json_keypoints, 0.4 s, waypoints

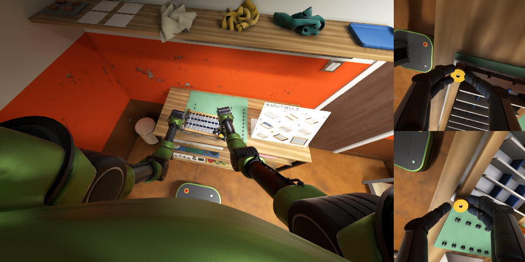R 550 -95 884, 8 4 -100, 86 50 9, 31, tips 0 -25 145, 12 23 146, -12 23 147. L 575 214 882, -8 -1 -100, 99 10 -8, 15, tips 0 17 145, 12 -15 147, -12 -16 146. Base. Camera 98 13 1789, 45 8 -89, 18 -98 0
{"right": {"points": [541.0, -99.8, 1003.5, 528.2, -108.0, 881.7, 572.2, -82.6, 886.1], "thumb": [0.0, -24.7, 145.3], "index": [11.5, 23.5, 146.1], "middle": [-11.5, 23.4, 146.8]}, "left": {"points": [585.1, 215.2, 1002.0, 592.5, 215.6, 881.0, 557.4, 211.9, 884.0], "thumb": [0.0, 16.8, 144.5], "index": [11.5, -15.2, 146.6], "middle": [-11.5, -16.2, 145.8]}, "base": [0.0, 0.0, 0.000]}

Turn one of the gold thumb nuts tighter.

{"right": {"points": [541.7, -101.5, 1003.5, 528.8, -109.7, 881.8, 573.1, -84.1, 886.2], "thumb": [0.0, -24.9, 145.3], "index": [11.5, 23.6, 146.0], "middle": [-11.5, 23.5, 146.8]}, "left": {"points": [586.3, 213.8, 1003.9, 586.7, 212.2, 883.5, 566.0, 210.1, 885.2], "thumb": [0.0, -5.0, 134.5], "index": [11.5, 5.8, 136.6], "middle": [-11.5, 2.3, 137.7]}, "base": [-0.1, 0.0, 0.000]}
